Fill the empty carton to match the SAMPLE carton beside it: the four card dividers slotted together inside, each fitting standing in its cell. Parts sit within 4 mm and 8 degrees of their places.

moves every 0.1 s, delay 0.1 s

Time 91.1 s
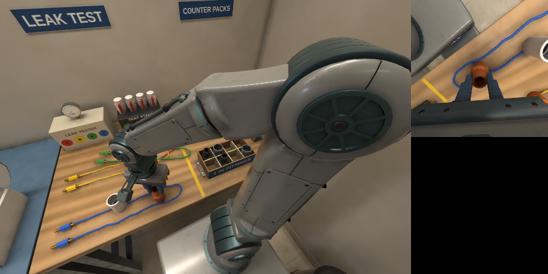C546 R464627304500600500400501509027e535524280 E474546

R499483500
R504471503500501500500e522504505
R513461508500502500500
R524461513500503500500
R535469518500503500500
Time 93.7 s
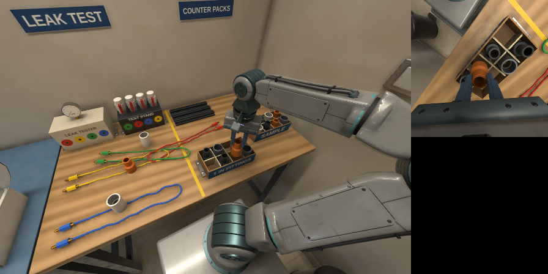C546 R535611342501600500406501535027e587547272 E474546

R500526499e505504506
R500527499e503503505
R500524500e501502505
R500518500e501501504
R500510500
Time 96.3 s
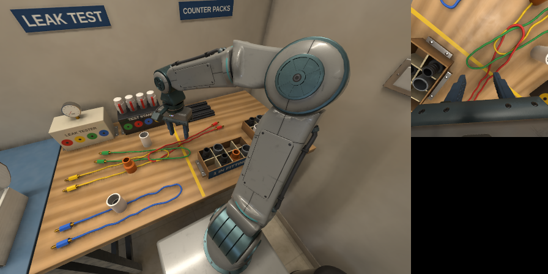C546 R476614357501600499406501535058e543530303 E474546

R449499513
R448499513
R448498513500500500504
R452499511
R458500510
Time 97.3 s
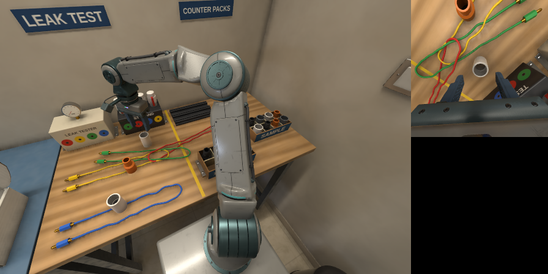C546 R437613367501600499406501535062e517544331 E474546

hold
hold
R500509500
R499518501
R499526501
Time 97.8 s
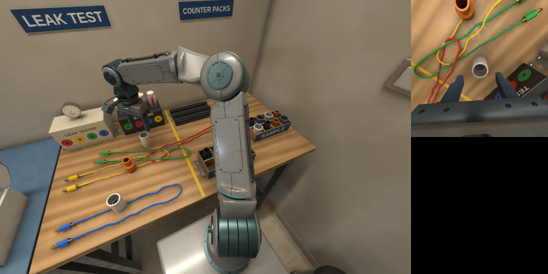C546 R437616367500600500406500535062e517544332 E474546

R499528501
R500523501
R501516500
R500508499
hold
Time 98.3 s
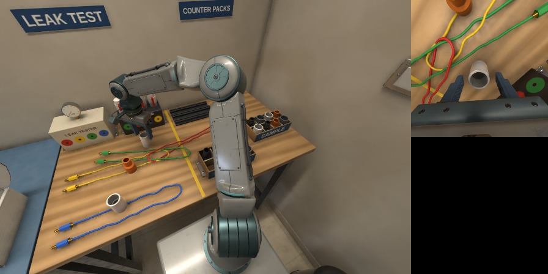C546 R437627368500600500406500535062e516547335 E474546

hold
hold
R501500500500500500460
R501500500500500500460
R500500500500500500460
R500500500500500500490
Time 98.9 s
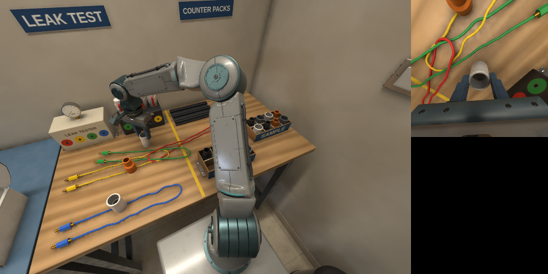C546 R437627368500600500406500535040e516547336 E474546

R500493500500500500490
R500482500500500500490
R505470498
R514461493
R527461487
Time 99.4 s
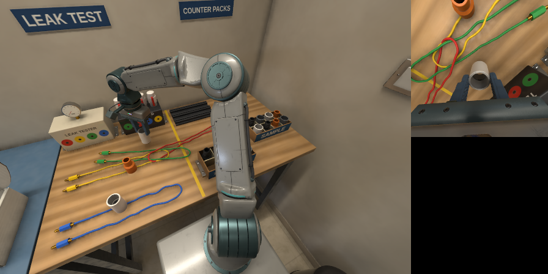C546 R438619367500600500406500535039e517545333 E474546

R538469482
R545479479e530473455
R548487477e527473446
R545494477e518476443
R539498480e512483450
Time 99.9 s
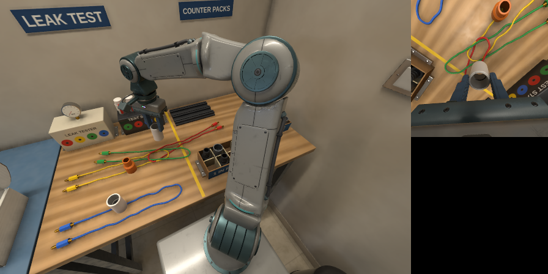C546 R459606357500600500406500535039e531532312 E474546

R535501483499500499500e519492467
R537501482e537502486
R543500480e553509493
R548499478e558513489
R549499476e555514481
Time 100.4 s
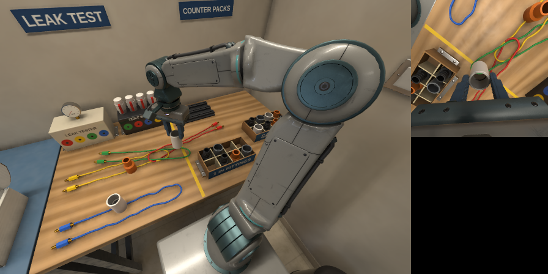C546 R480605346500600500406500535039e547529296 E474546

R550500475e554517479
R550500475e554522478
R547502477e549525478
R542506480e542524479
R531511485e530519484
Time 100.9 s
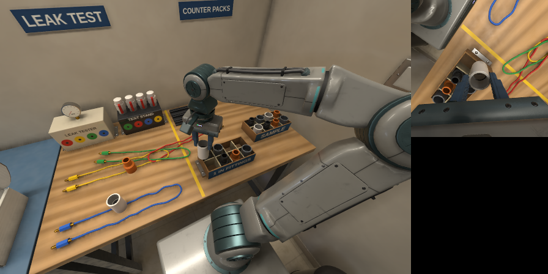C546 R505606334500600500406500535039e575540286 E474546

R516516492e515510493
R504514498e504503500
R500508500
hold
hold
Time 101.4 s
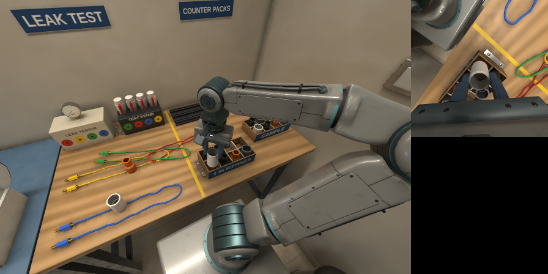C546 R512612331500600500406500535039e583545282 E474546

hold
R500509502
R499519502
R499526501e497499505
R500526500e498500506
R501523500e498499506
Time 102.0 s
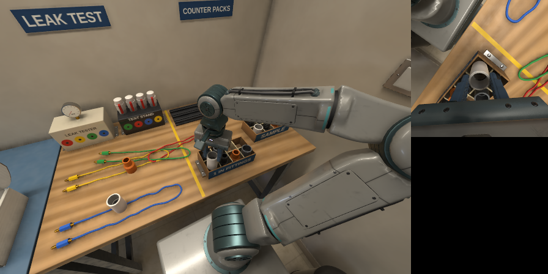C546 R511618331500600499406500535039e582544283 E474546

R501518500e497498504
R500511500e498499502
R500504500500500500513
hold
hold
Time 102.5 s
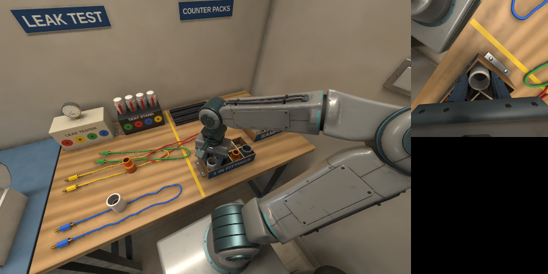C546 R511626331500600499406500535053e581544285 E474546

R500500500
hold
hold
R498488500
R494477500500499500500
R479473500500498500500e489493507
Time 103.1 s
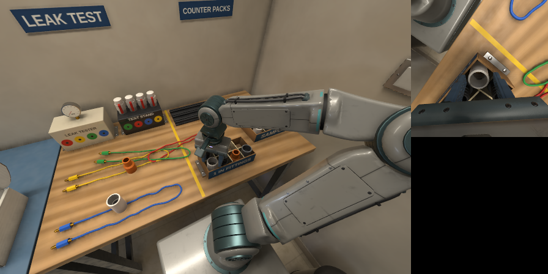C546 R511623331500600499406500535052e581544284 E474546

R463477501500497500500e475485516
R451485502500496500500e462479520
R447493501500495500500e453477519
R445497501500495500500e448478516
R445498501500495500500e445480511
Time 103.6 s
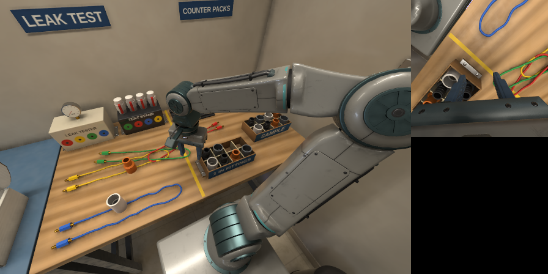C546 R489615332501600499404501528052e566535291 E474546

R445499501500495501500e442482505
R446499501500495501500e441484497
R456499501500496501500e449488492
R467499501500497501500e459492489
R474500501500497501500e462494485
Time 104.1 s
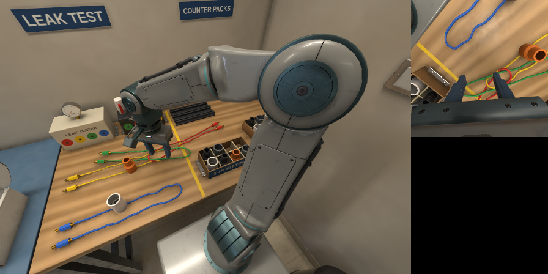C546 R463614332501600499402501520052e537526292 E474546

R474500501500497500500e460495480
R477498500501498500500e471498488
R481498501501498501500e489501506
R485499502
R484500501500499500500
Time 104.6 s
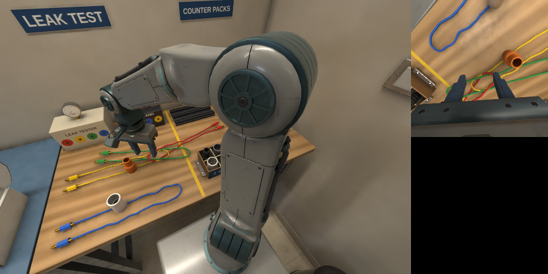C546 R451614333500600500401500516052e521525287 E474546

R484500500500499500500e503507532
R484500500500498500500e501508531
R481499501500498500500e497509529
R472499500500497500500
R465499500500497501500
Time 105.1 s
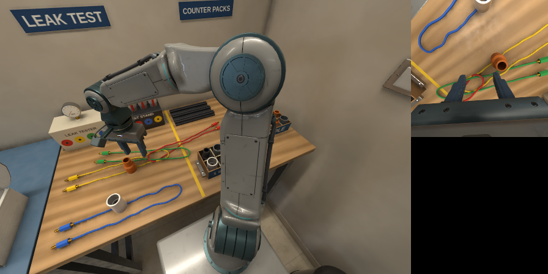C546 R440613333501600500401501512052e519530307 E474546

R468500501500497501500
R478499500500498500500
R490499500
hold
hold
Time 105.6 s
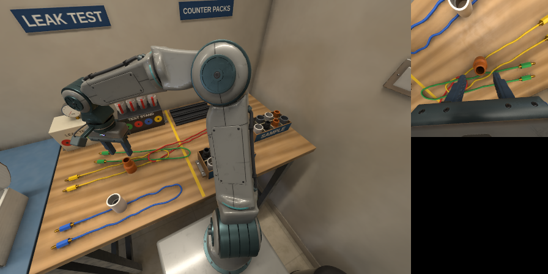C546 R430613333501600499400501510052e513534315 E474546

hold
R499509500
R499519500
R499526501
R500526501e497508514
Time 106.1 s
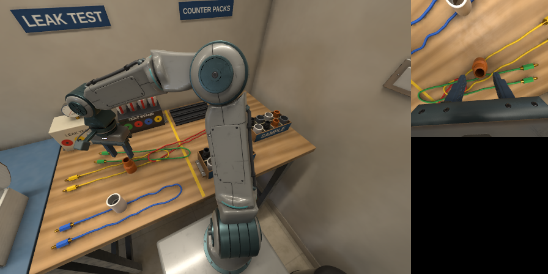C546 R430619333501600500400501510052e512535316 E474546

R500522500e499508515
R500516500e500507513
R500508499e500504507
R500503500
hold
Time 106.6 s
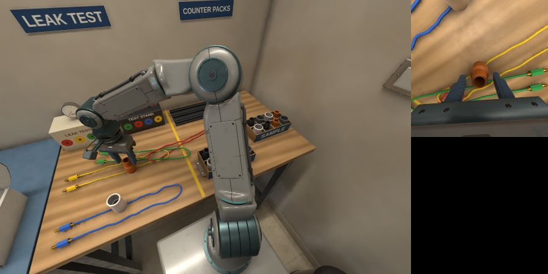C546 R429627333501600499400501510052e511538322 E474546

hold
R500499500500500500460
R500499500500500500460
R500500500500500500465
hold
R500498500
R500489500
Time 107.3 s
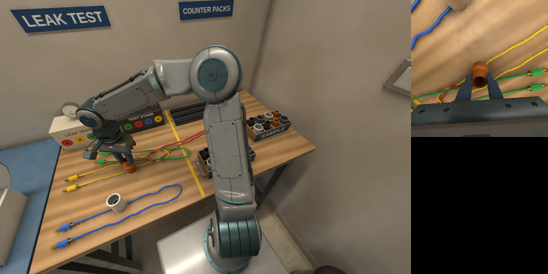C546 R429627333501600500400501510027e511538323 E474546

R502477500
R510465502
R520460505500501500500
R533465508500502500500
R542475510500503500500
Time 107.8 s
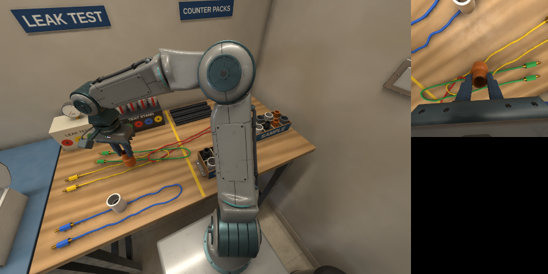C546 R433614334500600500401500510027e517534316 E474546

R546485510500503499500
R546491510500503499500e529492473
R547495511500504499500e534498484
R550497513500504500500e540502492
R552499513499504500500e544506497
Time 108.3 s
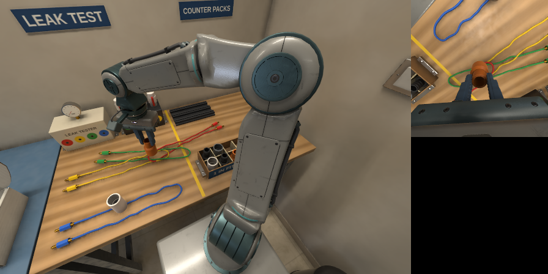C546 R457606340500600500401500516027e534528302 E474546

R552500513499504500500e545509498
R552500513500503499500e544512497
R553500513500503499500e543513494
R553500512500504499500e541514492
R553499513500504500500e538514490
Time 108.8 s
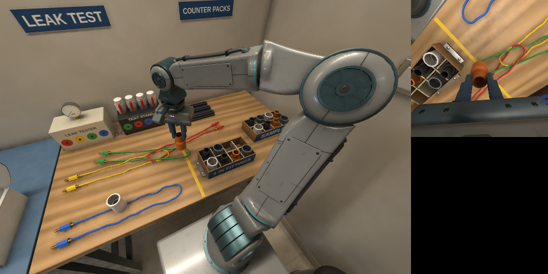C546 R484605346500600500402500522027e557534300 E474546

R552500513500504500500e535515488
R552500512500503499500e532515487
R552500512500503499500e530515486
R552499513500504500500e527515485
R552500513500504500500e525515485
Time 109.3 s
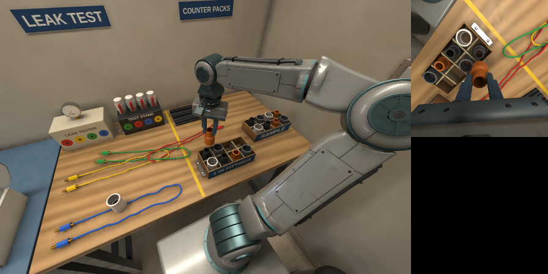C546 R512605352500600500404500528027e576542293 E474546

R552500512500504499500e522514486
R548503511500503499500e519513488
R542507510500503499500e516512491
R529512507
R513515504
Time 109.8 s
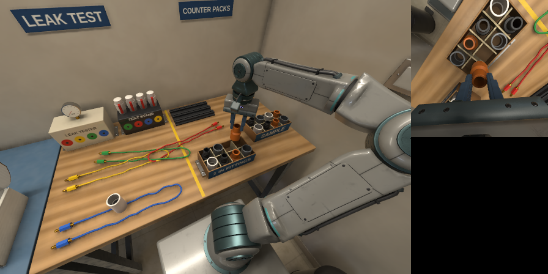C546 R538607358500600499406500534027e588549286 E474546

R502513501
hold
hold
R500501500
R501509500500500501500
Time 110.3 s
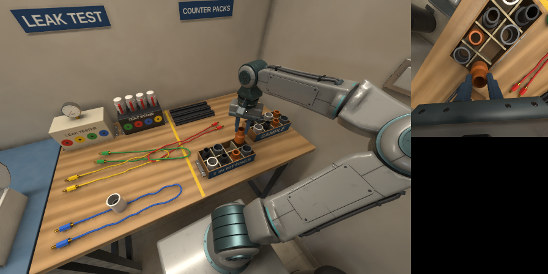C546 R541612359501600499406501535027e589551286 E474546

R502518499
R501525499e507507504
R500527499e506508506
R500524500e504506506
R501519500e503504504
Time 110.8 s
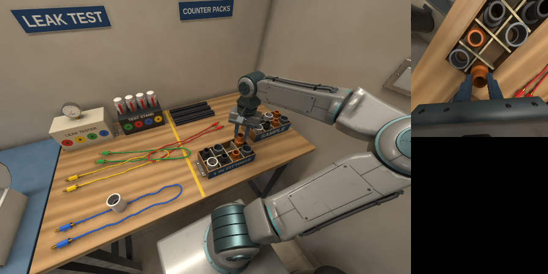C546 R542622359500600499406500535027e592553288 E474546

R500511500
R500504500500500500514
hold
hold
hold
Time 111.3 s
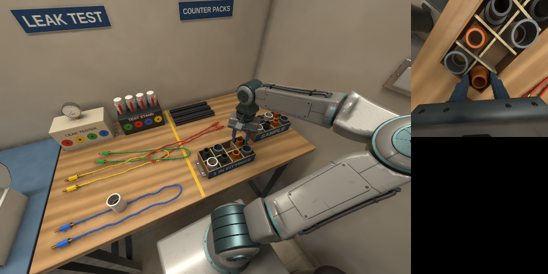C546 R542627359500600499406500535041e592554289 E474546

hold
hold
R498489499
R495478497500499500500
R482473490500497500500e492491495
R469476482500496500504e490490497
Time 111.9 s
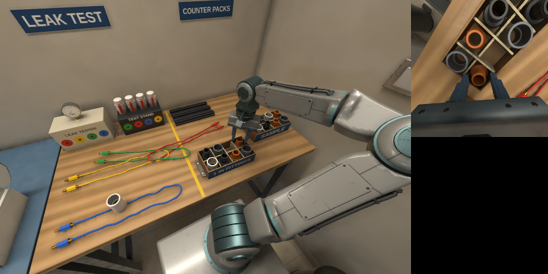C546 R541622359500600499406500534041e591553288 E474546

R459484476500495500500e488489500
R455493473500494500500e486488503
R453498472499493500500e485488507
R453499472499493500504e483488509
R453499472500494500500e481488510
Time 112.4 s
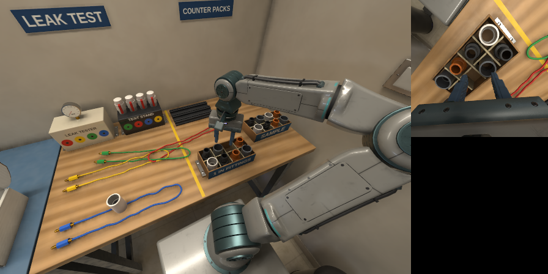C546 R520615347500600500403501525045e585547288 E474546

R453499472500494500500e479487511
R453499473500494501500e476486512
R453499473500494501504e472484511
R453499472500493501500e468484510
R452499472499493501500e465484509
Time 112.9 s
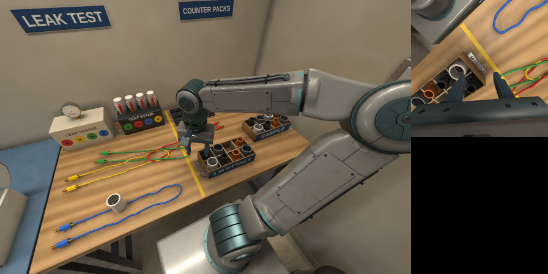C546 R496614332501600500401501514053e572539293 E474546

R452499473499494501500e462484507
R452499473500494501504e459484503
R453499473500493500500e457484499
R453499473500493500500e455485494
R452499473500494501500e453486489
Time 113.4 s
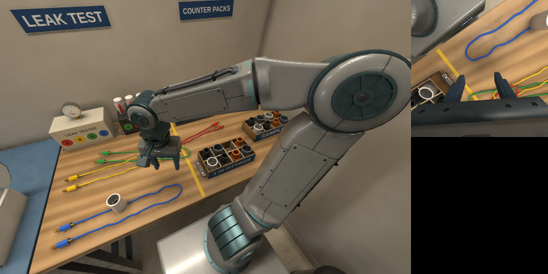C546 R471614317501600500400501501057e551530295 E474546

R452499473500494501504e453488483
R453499473500494501500
R454499473500494501500
R458499475500494500500
R463499479499495500500
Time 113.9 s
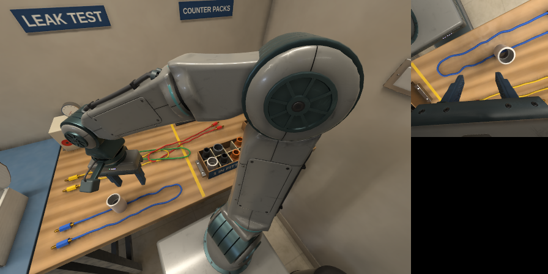C546 R446613303501600500401501490061e526524284 E474546

R472499485499496501500
R482499490500497501503
R491500495
hold
R500500500
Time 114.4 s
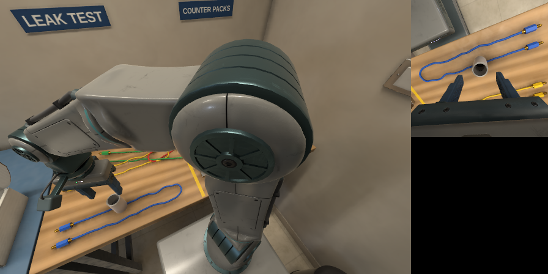C546 R432613296500600500401501483064e512524273 E474546

hold
hold
hold
R500509501
R500518501
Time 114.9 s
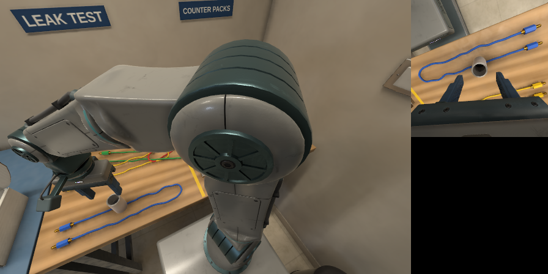C546 R432614295500600500401500483064e511524272 E474546

R500526501
R500527502e483503486
R500523502
R500516500
R501509500
